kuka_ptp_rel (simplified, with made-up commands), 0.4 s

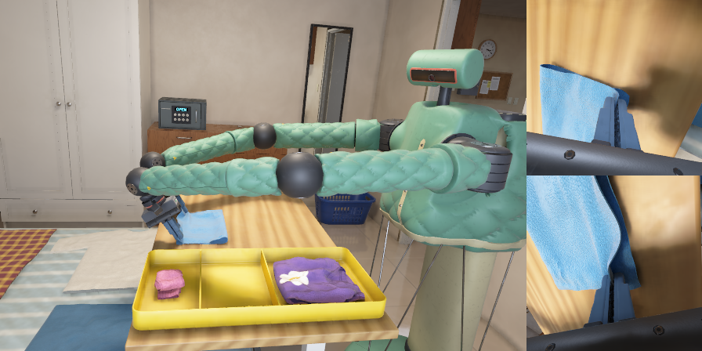R joints 85 23 -95 55 -72 108 -54, 922 -183 24, -53 2 -85, 85 -3 -53, 3. L joints 90 9 -107 47 119 -103 -55, 927 34 26, -53 1 -85, 85 -3 -53, 3. Torso joints 622. Base. Camera 862 1107 546, -17 -95 -28, -98 16 7

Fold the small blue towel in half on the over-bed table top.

R: PTP_REL {A1 0.30, A2 -0.81, A3 -0.19, A4 -1.43, A5 -0.35, A6 0.57, A7 -0.90}
R: GRIP(11.5)
L: PTP_REL {A1 0.59, A2 -0.67, A3 -1.53, A4 -1.47, A5 1.66, A6 0.20, A7 -1.34}
L: GRIP(11.1)
